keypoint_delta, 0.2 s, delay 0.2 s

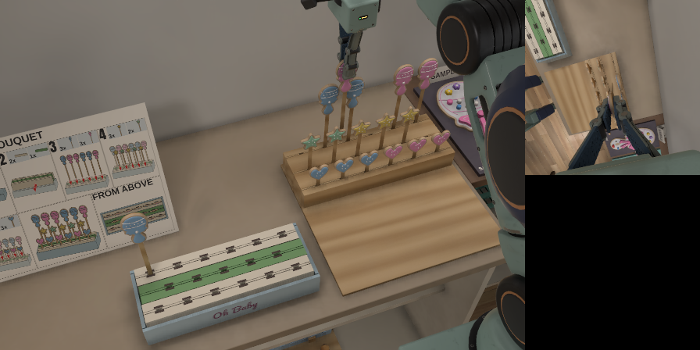R 145 783 953, 1 100 1, -32 -1 95, 7. Base. Camera 1095, -3 76 65, 100 3 0

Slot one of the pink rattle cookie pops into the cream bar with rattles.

R401497468499500504502500496 B500500500
